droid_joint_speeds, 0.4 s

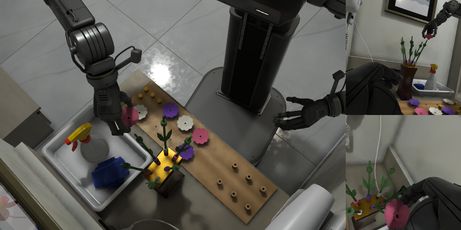R joints 80 49 -76 115 75 -68 45, 492 -100 1128, -18 15 -97, 90 42 -10, 48, tips 14 10 105, 18 71 106, 3 71 106, -8 33 56, -18 33 50. L joints -55 13 22 115 122 -62 -61, 196 200 925, 15 -87 -47, -91 6 -40, 81, tips 13 11 103, 17 -89 104, 3 -90 106, -11 -90 102, -24 -88 86. Torso joints 834. Base. Camera 687 201 1912, -29 -25 -92, -52 85 -6

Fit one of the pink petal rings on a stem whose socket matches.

[0.04, -0.51, 0.06, -0.99, 0.20, -0.01, -0.52, 0.59, 0.000, 0.000, 0.000, 0.000, 0.000, 0.000, 0.000, 0.000, 0.000, 0.000, 0.000, 0.000, 0.000, 0.000, 0.000, 0.00, 0.00, 0.00, 0.00, 0.00, 0.00, 0.00, 0.00, 0.000, 0.000, 0.000, 0.000, 0.000, 0.000, 0.000, 0.000, 0.000, 0.000, 0.000, 0.000, 0.000, 0.000, 0.000, 0.000, 0.000, 0.000, 0.000]
